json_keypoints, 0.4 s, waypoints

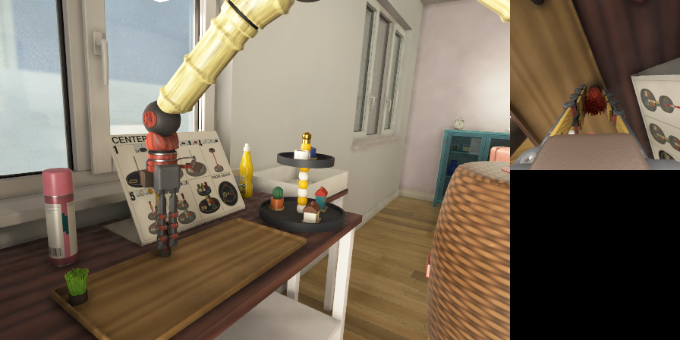R 749 134 56, 0 0 -100, 92 -39 0, 33. Base. Camera 198 611 361, 53 -83 -19, -84 -54 4
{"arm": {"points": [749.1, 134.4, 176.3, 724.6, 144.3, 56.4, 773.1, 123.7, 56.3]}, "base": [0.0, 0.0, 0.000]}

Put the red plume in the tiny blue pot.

{"arm": {"points": [748.8, 113.9, 243.5, 725.0, 123.4, 123.5, 772.3, 103.5, 123.5]}}
